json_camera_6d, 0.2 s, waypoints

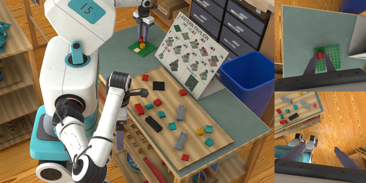R -64 151 1384, -3 71 70, 2 71 -71, 128. L 33 -326 2260, -3 71 70, 72 50 -48, 30. Base. Camera 2146, 3 -71 -70
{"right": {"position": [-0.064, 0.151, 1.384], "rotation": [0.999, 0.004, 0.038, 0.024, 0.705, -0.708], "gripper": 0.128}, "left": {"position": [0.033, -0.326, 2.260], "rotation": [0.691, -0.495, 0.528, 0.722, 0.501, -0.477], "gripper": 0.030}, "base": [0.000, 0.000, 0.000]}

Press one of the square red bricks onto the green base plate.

{"right": {"position": [-0.064, 0.151, 1.384], "rotation": [0.999, 0.004, 0.038, 0.024, 0.705, -0.708], "gripper": 0.128}, "left": {"position": [0.033, -0.319, 2.266], "rotation": [0.690, -0.496, 0.527, 0.723, 0.501, -0.476], "gripper": 0.000}, "base": [0.000, 0.000, 0.000]}
